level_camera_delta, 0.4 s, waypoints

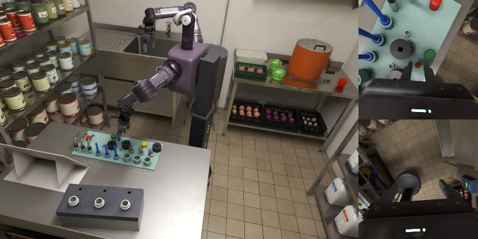R -195 755 1812, 0 100 0, 45 0 89, 110. L -331 1053 1107, -34 94 -6, -19 0 98, 30. Base. Camera 1109, 4 63 78, 100 -6 0

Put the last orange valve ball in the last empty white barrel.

R500500500 L500529500500501500500 B500500500
